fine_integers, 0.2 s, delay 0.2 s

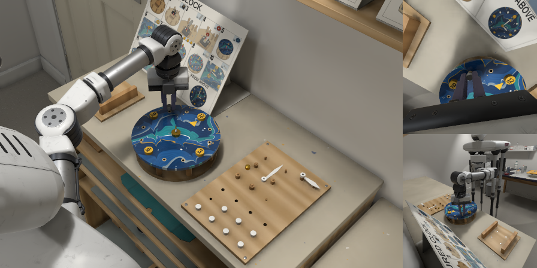R 833 231 80, -1 0 -100, 64 -77 0, 13. Base. Camera 23 -420 1020, 58 39 -72, 57 -82 2
83251,23148,7979,-29517,-10704,121,1316,0,0,0

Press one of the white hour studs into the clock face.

83261,23029,6059,-29518,-10711,121,627,-12,2,0
